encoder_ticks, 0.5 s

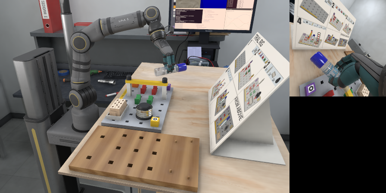R joints 22 -1 32 79 -32 83 68, 462 -13 125, 8 5 -100, 53 -85 0, 27, tips 13 18 105, 18 58 105, 3 58 106. Torso joints 510. Base. Camera 578 -894 438, -21 87 -44, 97 23 -1
2295,2037,2408,2944,1687,2996,2825,27,13,18,105,18,58,105,3,58,106,510,0,0,2048

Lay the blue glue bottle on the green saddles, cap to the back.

2372,2024,2317,2906,1717,3154,2867,12,14,36,100,18,47,102,4,52,103,510,0,0,2048
